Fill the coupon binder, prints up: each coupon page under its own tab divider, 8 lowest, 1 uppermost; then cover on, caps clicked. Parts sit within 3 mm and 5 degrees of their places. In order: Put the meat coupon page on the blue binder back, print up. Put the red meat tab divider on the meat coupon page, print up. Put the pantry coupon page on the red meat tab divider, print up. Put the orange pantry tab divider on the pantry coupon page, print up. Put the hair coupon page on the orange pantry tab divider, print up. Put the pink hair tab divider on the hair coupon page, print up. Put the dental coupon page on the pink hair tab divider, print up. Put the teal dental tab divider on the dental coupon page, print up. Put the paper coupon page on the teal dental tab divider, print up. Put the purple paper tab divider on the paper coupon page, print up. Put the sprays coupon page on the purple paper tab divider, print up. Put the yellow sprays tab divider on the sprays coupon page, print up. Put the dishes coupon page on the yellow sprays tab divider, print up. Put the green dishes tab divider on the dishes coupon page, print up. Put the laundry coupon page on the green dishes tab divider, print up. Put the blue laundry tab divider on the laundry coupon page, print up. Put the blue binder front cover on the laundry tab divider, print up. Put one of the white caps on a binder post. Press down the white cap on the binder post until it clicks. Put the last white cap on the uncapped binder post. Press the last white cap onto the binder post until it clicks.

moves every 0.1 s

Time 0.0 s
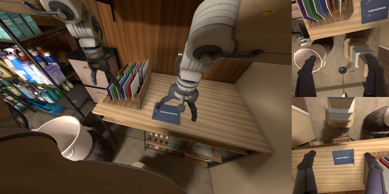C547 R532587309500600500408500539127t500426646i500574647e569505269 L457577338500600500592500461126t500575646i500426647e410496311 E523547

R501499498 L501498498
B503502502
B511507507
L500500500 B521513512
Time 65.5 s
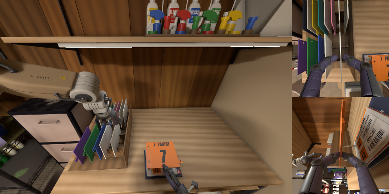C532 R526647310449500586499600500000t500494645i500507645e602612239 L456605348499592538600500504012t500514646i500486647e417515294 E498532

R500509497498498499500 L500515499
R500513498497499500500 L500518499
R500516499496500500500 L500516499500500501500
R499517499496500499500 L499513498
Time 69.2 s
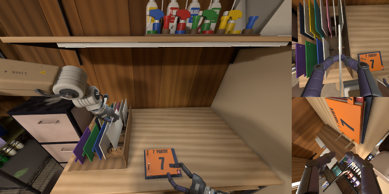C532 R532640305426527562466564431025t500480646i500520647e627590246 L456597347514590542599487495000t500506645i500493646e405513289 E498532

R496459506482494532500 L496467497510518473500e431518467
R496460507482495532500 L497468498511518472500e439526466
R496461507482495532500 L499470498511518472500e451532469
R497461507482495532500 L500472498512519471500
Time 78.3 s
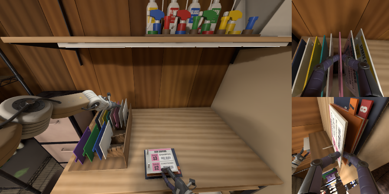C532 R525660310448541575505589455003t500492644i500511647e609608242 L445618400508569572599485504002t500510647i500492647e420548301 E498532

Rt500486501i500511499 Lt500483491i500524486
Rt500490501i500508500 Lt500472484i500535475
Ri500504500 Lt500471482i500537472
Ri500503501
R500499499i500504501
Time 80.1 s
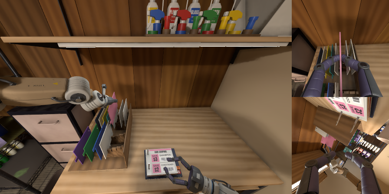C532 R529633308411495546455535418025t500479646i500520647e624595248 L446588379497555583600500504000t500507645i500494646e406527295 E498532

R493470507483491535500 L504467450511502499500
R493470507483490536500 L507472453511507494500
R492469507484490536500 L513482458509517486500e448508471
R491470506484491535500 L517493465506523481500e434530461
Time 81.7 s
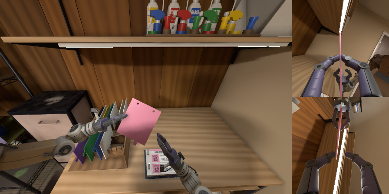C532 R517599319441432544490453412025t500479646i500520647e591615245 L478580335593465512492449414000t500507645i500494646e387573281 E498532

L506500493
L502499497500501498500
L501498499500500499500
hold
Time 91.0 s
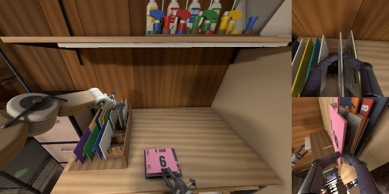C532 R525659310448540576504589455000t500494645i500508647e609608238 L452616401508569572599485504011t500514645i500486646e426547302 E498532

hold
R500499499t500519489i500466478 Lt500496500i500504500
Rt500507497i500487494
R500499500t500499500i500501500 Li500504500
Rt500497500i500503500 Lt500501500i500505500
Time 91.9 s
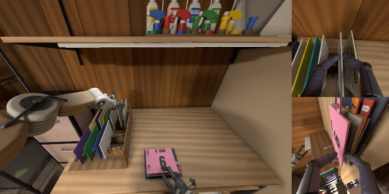C532 R525659310448540576504589455015t500484645i500516647e609608238 L452616401508569572599485504003t500513646i500494647e426547302 E498532

Lt500474486i500533476
Lt500473484i500536472
Ri500503502 Lt500473484i500537472
R500499500 Li500536473
R502498498 Lt500474485
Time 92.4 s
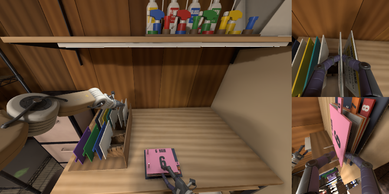C532 R525659310448540576504589455023t500479646i500518646e609608238 L452616401508569572599485504000t500509645i500495645e426547302 E498532

R515496484i500504502
R527493472499499502500i500504501 L500497498500500501500
R519484480494496513500i500501500 L502488498500500508500
R504476498489494525500i500499499 L503475498501500513500
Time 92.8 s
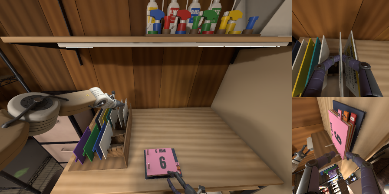C532 R533657303446540574502588453026t500479646i500522648e618602234 L452615401506569572599487504000t500509645i500495645e428546302 E498532

R497471508485492532500i500498499 L502461499503500511500
R495470508484490535500 L500451498507499506500e494474498
R494469507484490536500 L498445497516499503500
R493469507484490536500 L498442496526500502500
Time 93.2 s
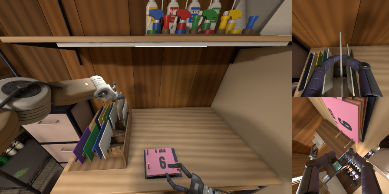C532 R530642305420519557466564432025t500479646i500521647e624595241 L452594401496559580600500504000t500509645i500495645e424534301 E498532

R493470507484490535500 L499442495530501501500
R494470508484489536500 L501444492531504498500
R494470508484490535500 L506461479524512492500e459493488
R493469507483490536500 L511477464517521486500e444504482
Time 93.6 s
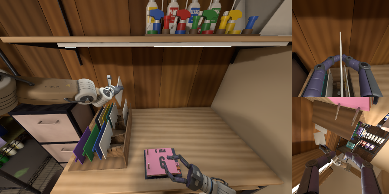C532 R528629309411485544454523414025t500479646i500520647e620599244 L455572397505522597600496496000t500509645i500495645e410527296 E498532

R491470506484490535500 L511493455509527482500e443519480
R491471506484491535500 L512503453504531481500e448533479
R492470506483491536500 L515506452503533481500e458538480
R492470506484491534500 L516507453502533481500e467540481
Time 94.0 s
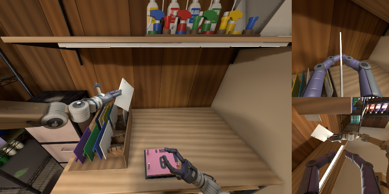C532 R525616312423451540466478408025t500479646i500520647e607609243 L462572377548508587585472456000t500509645i500495645e389537288 E498532

R488466510486492532500 L517508452502533481500
R483464513488493526500 L516507452502533481500
R482469513492496516500 L517509452501533481500
R486478510497499507500 L518510453501533482500
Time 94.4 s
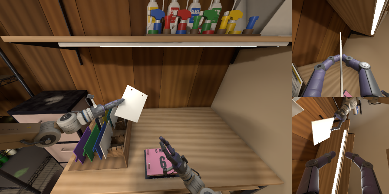C532 R520602317440433543488455412025t500479646i500520647e592616242 L469574359579492560551456427000t500509645i500495645e382551283 E498532

R493488505 L520510453502533482500
R499495501 L519510455501531483500
L516509461501526486500
L511506472501518490500
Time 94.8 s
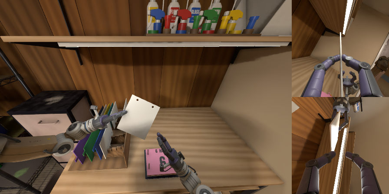C532 R517598319442431544489453412025t500479646i500520647e590616242 L477578340593469521502449414000t500509645i500495645e390568285 E498532

L506503484501510494500
hold
L501499497
hold
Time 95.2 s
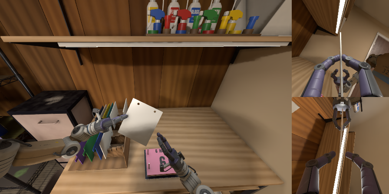C532 R517598319442431544489453412025t500479646i500520647e590616243 L479579334592462509488450414000t500509645i500495645e393574285 E498532

hold
hold
R501499499 L502498499
R502499499 L503498499
hold
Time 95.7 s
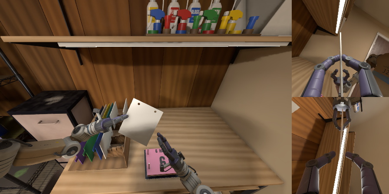C532 R517598319442431544489453412025t500479646i500520647e590616243 L479579334592462509488450414000t500509645i500495645e394574285 E498532

R501499498
hold
hold
R498495503500498500500t500505500i500495500
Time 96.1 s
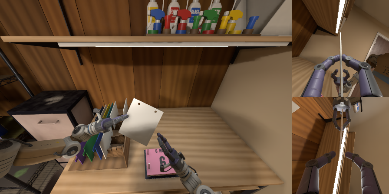C532 R517598319442431544489453412025t500479646i500520647e590616242 L480579334592462509488450414000t500509645i500495645e394574285 E498532

R495490506499496500500
R491486508t500505500i500495500
R488483509t500505500i500495500
R489485507t500505500i500495500
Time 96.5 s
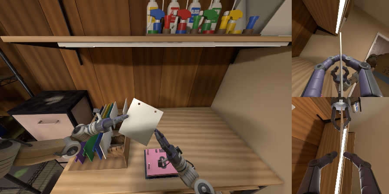C532 R514594322441432542492452412015t500485646i500516647e589616246 L479579334592462509488450414000t500509645i500495645e394574285 E498532

R492490504t500505500i500495500
R497494501t500505500i500495500
R500497499t500505500i500495500
Rt500505500i500495500
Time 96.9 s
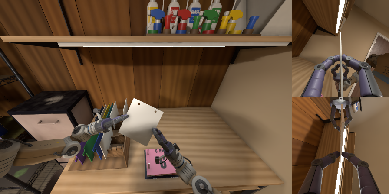C532 R511591324441432542492452412003t500491646i500510647e588616248 L480579334592462509488450414000t500509645i500495645e394574285 E498532

Rt500501499i500498499
Rt500511494i500483491
Rt500521487i500468480
Rt500528482i500461471 Lt500480489i500529482
Lt500493497i500511495
Ri500462473 Lt500501500i500499500
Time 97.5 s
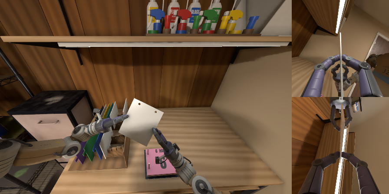C532 R511591324441432542492452412000t500494645i500507646e588616248 L480579334592462509488450414000t500510645i500494646e394574285 E498532

Lt500503500i500497500
L500499499t500503500i500497500
Li500498499
hold
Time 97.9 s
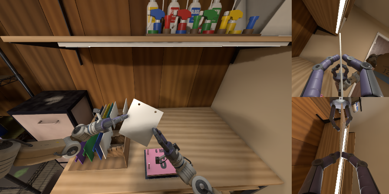C532 R511591324441432542492452412000t500494645i500507646e588616248 L479579334592462509488450414005t500513645i500491646e394574285 E498532

L501498498t500499500
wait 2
L499499498
L490503497
R501499499501500499500 L479507499499499502500
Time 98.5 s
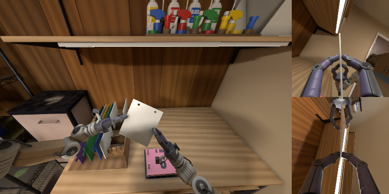C532 R511591324441432542492452412000t500494645i500507646e588616248 L478580334592462509488450414004t500512645i500491645e393575284 E498532

R502501498504503494500 L470512508497494507500
R504504497508507488500 L465514519495488513500t500501500i500497501
R508508495513511480500 L468513531493482519500t500502501i500496501e476460496
R511511494517515474500 L472512540491478524500e477451496
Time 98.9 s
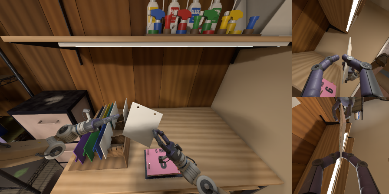C532 R513593323433439541476466409000t500494645i500508646e596613249 L464586343594480526511444418007t500512645i500489646e384566281 E498532

R512512494519516472500 L476512543490476526500t500502501e480456492
R512513493520517470500 L476513542490476527500e485461492
R511513492519516470500 L476513542490476527500e494466498
R511515492519517470500 L476513543489475527500i500499500e504468507
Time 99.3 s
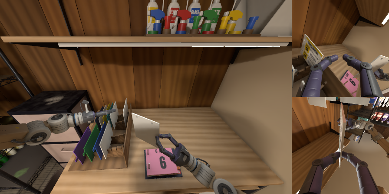C532 R517600321420459545448509415000t500494645i500508646e611606249 L453594363579520558558447438011t500514646i500487646e378549278 E498532

R510518492519517471500 L477513543489476527500
R509522491520517470500 L477512545489476527500
R508525491519516471500 L478512545490476526500e538481530
R507528489519517470500 L478512546490475527500
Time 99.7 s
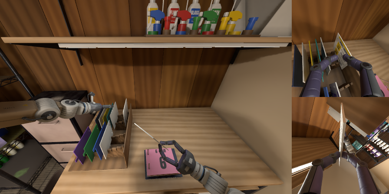C532 R521611318420481557443555438000t500494645i500508646e618601245 L441601383542554573591469471011t500514646i500486646e387538287 E498532

R506531489519516471500 L480513543491476525500
R506532489519516472500 L483513539492478523500e574509535
R505534488519516472500 L491518525494485515500
R505536487519516471500 L498521509497492507500
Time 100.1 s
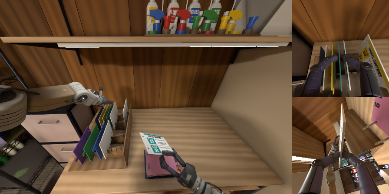C532 R523624314429494570460585466000t500494645i500508646e616604238 L432607398503568573600496499012t500514646i500486646e412540299 E498532

R504539487519517471500 L500515501
R503540488518516472500 L501506498500499501500
R502535491513512479500 L500501498
R501528495507506489500
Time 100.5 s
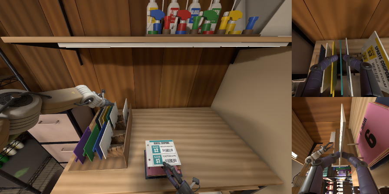C532 R526643310446500584497600498000t500494645i500508646e605611230 L432613400497570572600500504012t500514646i500486646e416543301 E498532

R500516499
R500506500500501499500
hold
hold
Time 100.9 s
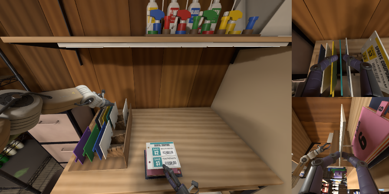C532 R526647310448500586500600500000t500494645i500508646e601612229 L432613400497570572600500504012t500514646i500486646e416543300 E498532

hold
R500498499
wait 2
L499498498
hold
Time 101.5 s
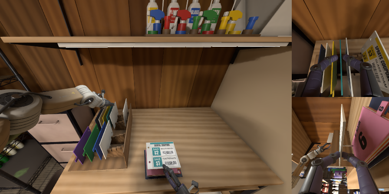C532 R526647310448500586500600500000t500494645i500508646e601612229 L431613400497570572600500504012t500514646i500486646e416543300 E498532

hold
hold
R498502499499500499500 L499508498500500494500
R497506499498500499500 L498516498501500489500
R497510499497500499500 L497519498501500489500
